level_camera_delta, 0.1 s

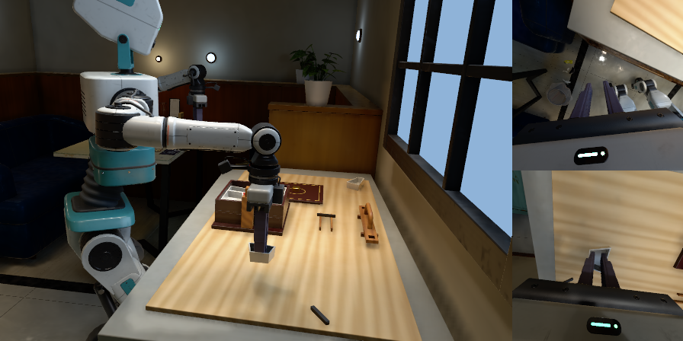R 25 426 826, 0 100 -1, 17 1 99, 15. L -245 336 1757, 0 100 0, 40 0 -92, 28. Base. Camera 519, 1 27 96, 100 -4 0

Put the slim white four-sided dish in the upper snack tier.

R497479557501500500508 L500500500 B500500500
